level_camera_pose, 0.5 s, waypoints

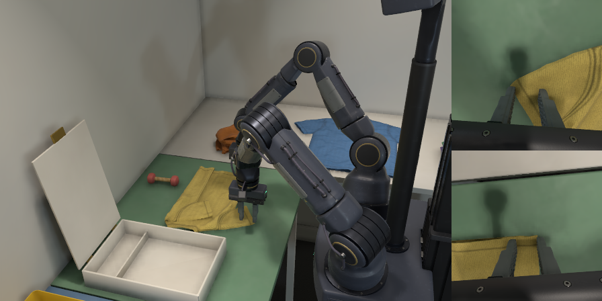R 40 969 1480, 0 100 0, 95 0 -30, 28. L 38 969 1238, 0 100 1, -95 0 30, 32. Base. Camera 984, -2 50 86, 100 3 0
R510742620500600500595500470028 L509742560500600501405500530032 B500500500

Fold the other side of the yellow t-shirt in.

R509743620500600500595500470014 L508742560500600500405500530012
